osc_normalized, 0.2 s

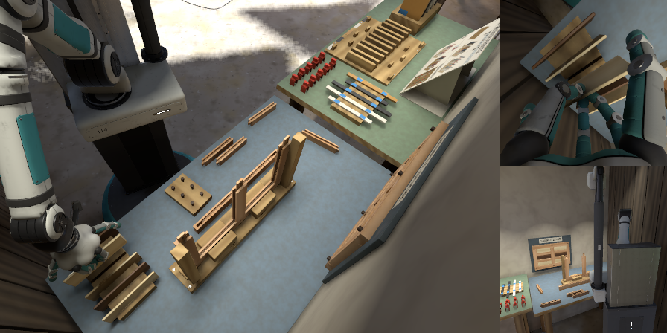R 499 -175 140, 0 0 -100, 93 37 0, 4, tips 0 -9 147, 93 -30 143, 6 9 147, -6 8 147, -96 -31 142. Base. Camera 845 70 934, -46 27 -85, 44 89 5

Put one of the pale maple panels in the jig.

[0.024, 0.050, 0.055, 0.000, 0.000, 0.000, 1.00, 0.000, 0.000, 0.000, -0.015, 0.004, 0.008, 0.000, 0.000, 0.000, 0.000, 0.000, 0.000, 0.004, 0.007, 0.002, 0.000, 0.000, 0.000]
